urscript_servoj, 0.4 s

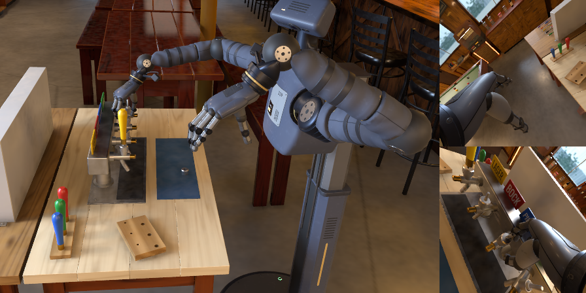R joints 78 71 -88 78 106 -46 -30, 582 -449 192, 0 0 -100, 88 48 0, 40, tips 15 21 124, 24 77 126, 6 74 125, -10 41 63, -22 40 56. L joints 27 110 6 107 108 -81 18, 403 442 527, 0 0 -100, -100 0 0, 96, tips 15 12 123, 21 -106 124, 4 -106 125, -13 -107 122, -28 -104 102. Torso joints 770. Base. Camera 611 1284 969, -21 -86 -47, -98 21 6
servoj([1.3631, 1.2450, -1.5423, 1.3652, 1.8563, -0.8044, -0.5285]) # right
rq_move(149) # right
set_thumb([0.015, 0.021, 0.124]) # right
set_index([0.024, 0.077, 0.126]) # right
set_middle([0.006, 0.074, 0.125]) # right
set_ring([-0.010, 0.041, 0.063]) # right
set_little([-0.022, 0.040, 0.056]) # right
servoj([0.4787, 1.9259, 0.1079, 1.8670, 1.8887, -1.4062, 0.3200]) # left
rq_move(0) # left
set_thumb([0.015, 0.012, 0.123]) # left
set_index([0.021, -0.106, 0.124]) # left
set_middle([0.004, -0.106, 0.125]) # left
set_ring([-0.013, -0.107, 0.122]) # left
set_little([-0.028, -0.104, 0.102]) # left
set_torso([0.770])
set_base([0.000, 0.000, 0.0000])

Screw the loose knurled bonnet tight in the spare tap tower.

servoj([1.3912, 1.2829, -1.5974, 1.5573, 1.7157, -0.7454, -0.3156]) # right
rq_move(159) # right
set_index([0.023, 0.072, 0.125]) # right
set_middle([0.006, 0.072, 0.125]) # right
set_ring([-0.010, 0.041, 0.065]) # right
set_little([-0.021, 0.039, 0.059]) # right
servoj([0.4731, 1.9290, 0.1112, 1.8730, 1.8888, -1.4022, 0.3260]) # left
set_torso([0.771])
set_base([0.000, 0.000, -0.0022])
